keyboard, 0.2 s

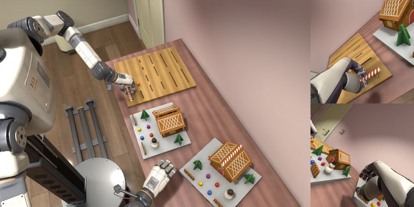R -33 959 360, 38 74 56, 43 -67 60, 30, tips 15 24 124, 21 69 126, 4 69 125, -12 70 122, -27 72 109. L -222 1032 834, 0 100 0, -95 0 -32, 8, tips 15 -35 125, 24 -58 126, 6 -58 126, -10 -40 60, -21 -39 54. Base. Camera 1070, -6 81 59, 100 7 0

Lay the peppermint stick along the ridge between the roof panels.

L> r13 x8 little 0 0 -1
